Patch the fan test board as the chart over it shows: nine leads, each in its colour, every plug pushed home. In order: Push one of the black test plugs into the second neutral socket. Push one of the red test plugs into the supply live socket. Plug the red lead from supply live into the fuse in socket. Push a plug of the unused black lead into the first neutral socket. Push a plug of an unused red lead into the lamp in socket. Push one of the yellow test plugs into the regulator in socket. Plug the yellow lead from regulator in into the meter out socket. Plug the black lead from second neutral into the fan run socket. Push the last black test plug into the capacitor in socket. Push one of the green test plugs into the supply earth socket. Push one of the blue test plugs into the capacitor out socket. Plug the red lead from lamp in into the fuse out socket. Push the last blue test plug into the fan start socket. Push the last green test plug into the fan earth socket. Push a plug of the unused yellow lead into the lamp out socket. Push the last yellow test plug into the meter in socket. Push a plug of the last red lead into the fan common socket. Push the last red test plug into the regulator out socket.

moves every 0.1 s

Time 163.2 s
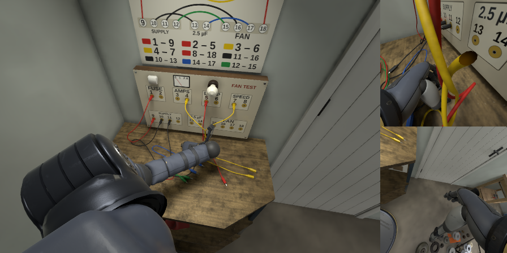C545 R587642243493599487569514571096t515488623i521606624m504606625r487607622l472604602e534635181 L500683386511588546597501476010t518470606i518435608m506456574r490460566l479461560e455626314 E549546

hold
Lt499501500
Lt499496500i500504500
L500501500i501505500
L500500500
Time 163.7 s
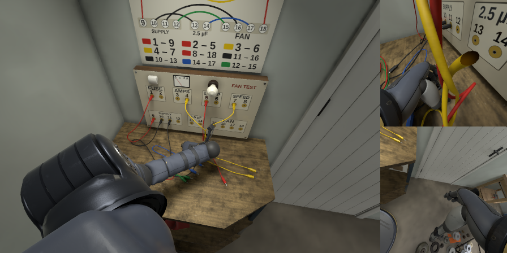C545 R587642243493599487569514571096t515488623i521606624m504606625r487607622l472604602e534635181 L500683387511588546597500476008t518469606i518437608m506456574r490460566l479461560e455626314 E549546

Lt500497500i501505500
L499501500t500500499i500501499
Lt500497498i500504497m500500498r500500498l500500498
Lt501494497i501506496m500500497r500500497
L500501500m500500497l501500497
